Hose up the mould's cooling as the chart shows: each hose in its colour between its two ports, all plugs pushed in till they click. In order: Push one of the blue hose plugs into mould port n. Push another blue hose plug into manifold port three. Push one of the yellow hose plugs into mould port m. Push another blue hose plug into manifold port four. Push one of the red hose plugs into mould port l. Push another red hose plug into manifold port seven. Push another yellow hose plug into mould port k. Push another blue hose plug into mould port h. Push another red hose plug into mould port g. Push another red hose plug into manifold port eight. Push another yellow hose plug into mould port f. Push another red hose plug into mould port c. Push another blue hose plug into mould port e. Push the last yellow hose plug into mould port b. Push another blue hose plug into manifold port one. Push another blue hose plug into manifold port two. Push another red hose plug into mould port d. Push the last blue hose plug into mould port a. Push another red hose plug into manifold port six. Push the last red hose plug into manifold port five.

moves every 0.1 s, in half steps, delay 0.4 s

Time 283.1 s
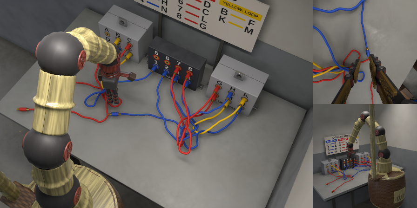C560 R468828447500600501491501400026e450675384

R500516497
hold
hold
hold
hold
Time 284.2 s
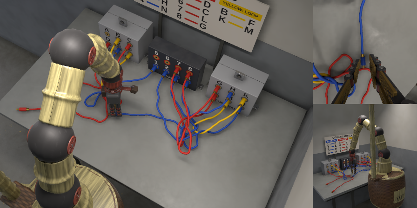C560 R469845444500600500501500400026e455685394

R500516497
R500510497
R500504497
hold
R500504497500500500490
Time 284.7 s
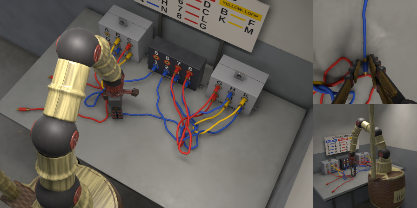C560 R469855446500600500504500400026e456691400

R500504497500500500490
R500504497500500500490
hold
hold
R501504494500500500478
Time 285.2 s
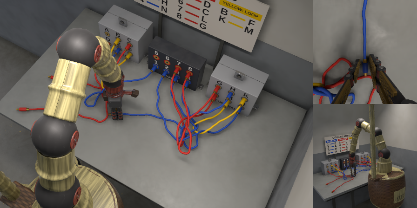C560 R469856445500600501504501400026e457692401

hold
hold
hold
hold
hold
hold
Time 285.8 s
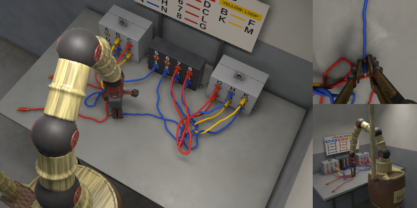C560 R469856446500600501504501400016e457692401

hold
hold
R501502494
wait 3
R499478496500500503500
R499450496499500508500
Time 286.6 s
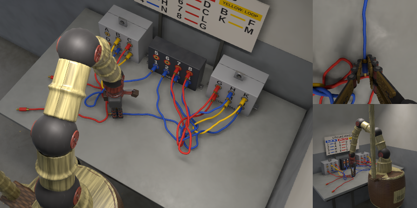C560 R469856446500600501504501400015e457692401

R500412497499500511500
R500388497498500514500
R498374504500506516500
R493376513500514516500
R487388538500532513500
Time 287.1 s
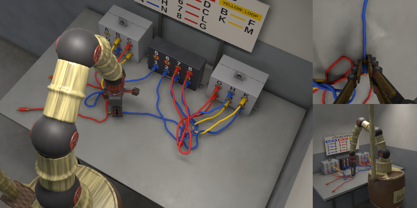C560 R469850446497600500504500400015e457690399

R479406564500554510500
R471436586499572506500
R467462597500582503500
R463484600499586498500
R465492598500588497500
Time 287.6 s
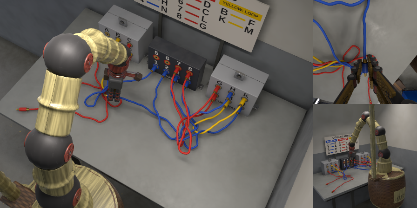C560 R467822450486599502488501401015e454676383

R465494598500588497500
R467494597499588498500
R467494597498588497500
R467496597496588498500
R465500598497588500500
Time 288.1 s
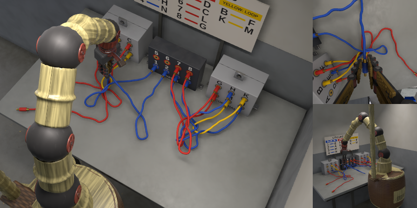C560 R459816473490599509431499428015e449677389

R466504600497588500500
R468516599496586501500
R474530594491578502500
R489550570491552505500
R504558545492524506500
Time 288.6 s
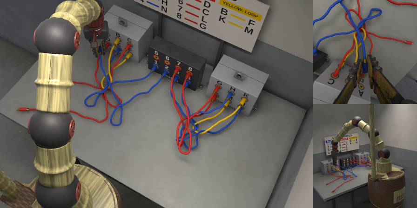C560 R450815498499600510400500496015e443687404

R514546525495506507500
R516520518
R510502513
R502498503
hold
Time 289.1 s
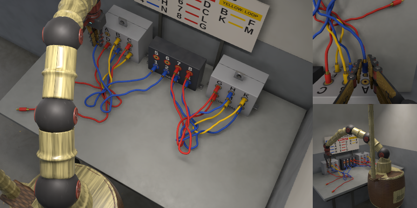C560 R446827519500600500412500548015e441707424

hold
hold
hold
R502496496
hold
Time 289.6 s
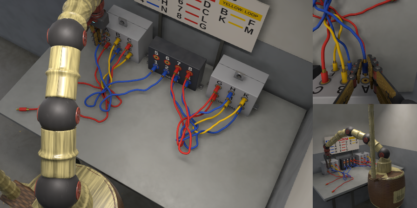C560 R447829522500600500412499548015e442712427

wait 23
R502492503499504498500
R506490511
R505490513
R506494511
R505494506
R506496505
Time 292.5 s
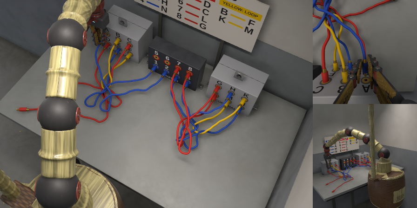C560 R448829522500600500412500548015e442712427

R506494505
R504496502
hold
R501496502
hold
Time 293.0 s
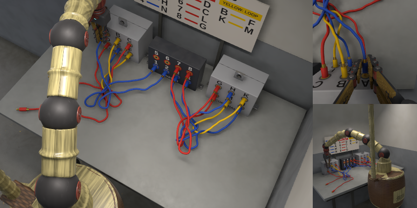C560 R449828526500600500413500549015e443715429

hold
R502496499
R504496502
R506494508
R511494517
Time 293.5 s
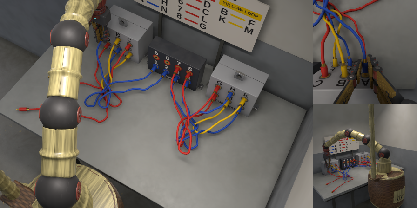C560 R450828526500600499413501549015e443716429

R515492526
R516492523
R514490522
R507492509
R502494499
R498496494
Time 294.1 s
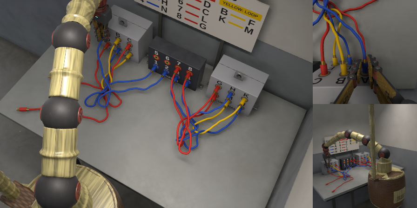C560 R451828528500600498413501549015e444720431

hold
R499494493
hold
hold
R501494494500502500511
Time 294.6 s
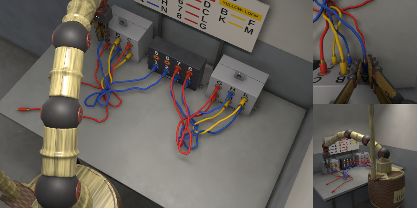C560 R451828528500600499413500549015e444719431

hold
hold
R499494496
hold
hold
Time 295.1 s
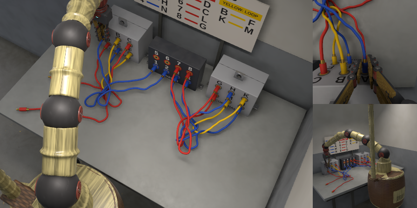C560 R451828528500600500413500549015e444718430

hold
hold
hold
R501472494501498502500
R497448487
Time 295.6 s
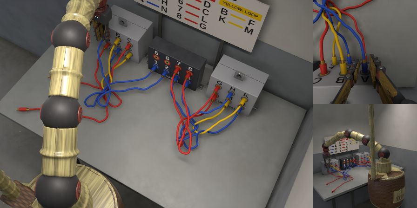C560 R451828528500600499413500549026e444718430

R486424465503498500500
R470426435
R454444412
R444470396
R438492391497492500500
R433498395497480500500
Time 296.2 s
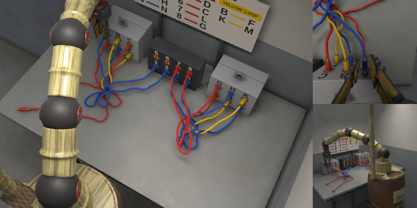C560 R450822527499600500413499549026e443711427

R425504401497464500500
R417506407498448501500
R412508414498432501500
R409508419498420501500
R406510421497412500500
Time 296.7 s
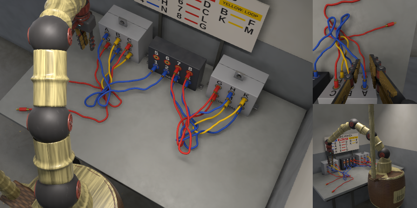C560 R437813504500600501411500545026e436691409

R403510424498408501500
R403510424498408501500
R404508425498408501500
R404510425498408501500
R405512424498406501500
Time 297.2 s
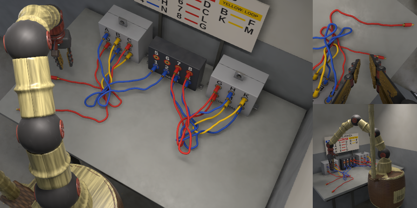C560 R416816483500600501400500493026e426682398

R407518426500408503500
R409528426500412503500
R420552436498424501500
R435574449498438501500
R461586470498462501500
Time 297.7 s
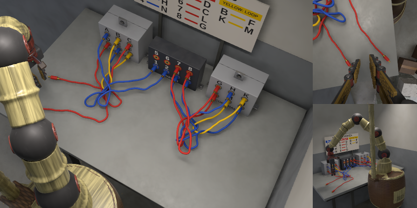C560 R388820463501600501443501418026e415679389

R482578486500482503500
R499560496
R502540496
R503518498501500502500
R500504497
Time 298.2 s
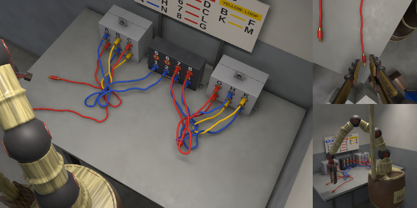C560 R369835449501600500500500400026e403685390

hold
hold
hold
hold
R500508503
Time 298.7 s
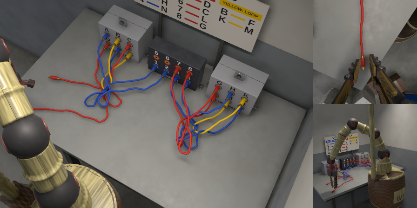C560 R369844448500600500503500400026e400690394

R498522507500498500500
R496536508500496500500
R498540507
R500534503
R502526499
R500518497
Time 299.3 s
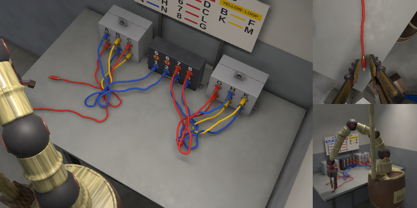C560 R369848449500600500504500400026e399692396

R502512496
hold
R500504497500500500490
R500504497500500500490
R500504497500500500490
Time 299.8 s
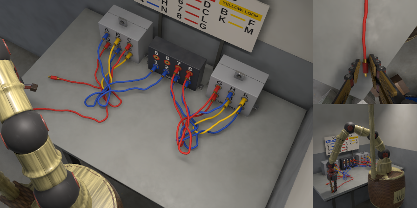C560 R368856451500600500505500400026e397698400

hold
hold
hold
R501502494500500500480
hold
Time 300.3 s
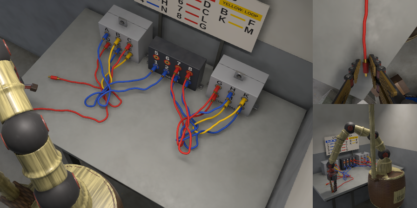C560 R368856451500600500505500400026e397699401

hold
hold
hold
hold
hold
hold
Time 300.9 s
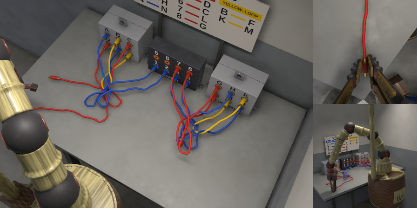C560 R368856451500600501504501400016e397699400

hold
hold
R502476496
R506448498498504501500
R521416494501518507500
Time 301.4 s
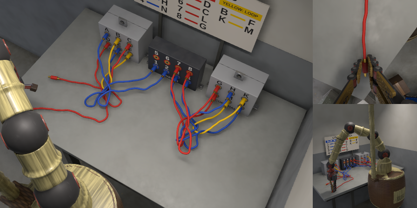C560 R368856451500600501505501400015e397699400

R542404485500532510500
R567406478502548516500
R583420476502556516500
R593436473503556513500
R599446474502550509500
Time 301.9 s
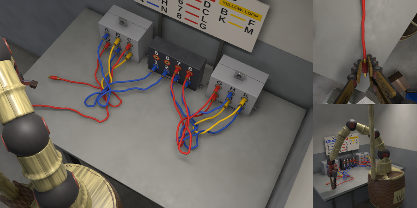C560 R371845450497600501497501400015e401693396

R603454473502544506500
R606458473502538503500
R606460473500534500500
R609460474499532498500
R610462475499532498500
